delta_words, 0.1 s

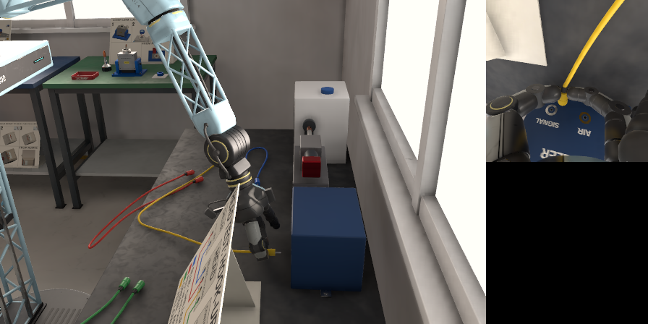R 28 701 948, 29 94 -20, 7 18 98, 7, tips 0 -21 157, 30 130 152, 0 9 159, -30 125 157. Camera 749, -2 43 90, 100 4 0

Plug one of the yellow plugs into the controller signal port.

R away 1 tipaway 0 close 7t500519489i500501499m500471479r500500500
